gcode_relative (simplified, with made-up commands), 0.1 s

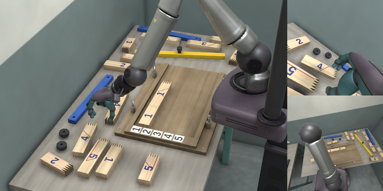R 517 264 117, 9 3 -100, 98 16 9, 53, tips 15 13 124, 24 80 126, 6 80 125, -10 40 65, -21 39 59. Base. Camera -267 1314 1148, 40 -70 -59, -87 -49 -2

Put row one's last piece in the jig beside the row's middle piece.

G91 G1 X-16.5 Y15.3 Z-2.4 A0.0 B0.0 C0.0 S52.8
